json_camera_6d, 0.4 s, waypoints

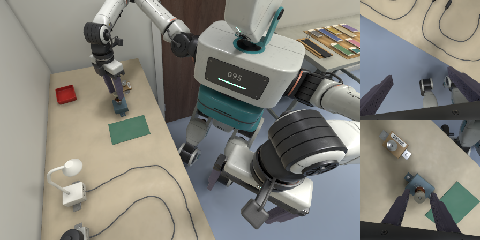R -274 -116 785, -3 61 79, 80 49 -35, 48. L 137 184 419, -4 61 79, -86 -42 29, 128. Base. Camera 654, 4 -61 -79
{"right": {"position": [-0.274, -0.116, 0.785], "rotation": [0.602, -0.617, 0.506, 0.798, 0.492, -0.349], "gripper": 0.048}, "left": {"position": [0.137, 0.184, 0.419], "rotation": [-0.505, 0.671, -0.543, -0.862, -0.419, 0.285], "gripper": 0.128}, "base": [0.000, 0.000, 0.000]}

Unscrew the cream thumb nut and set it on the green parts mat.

{"right": {"position": [-0.274, -0.116, 0.785], "rotation": [0.602, -0.617, 0.507, 0.797, 0.493, -0.348], "gripper": 0.011}, "left": {"position": [0.136, 0.184, 0.419], "rotation": [-0.505, 0.671, -0.543, -0.862, -0.419, 0.285], "gripper": 0.128}, "base": [0.000, 0.000, 0.000]}
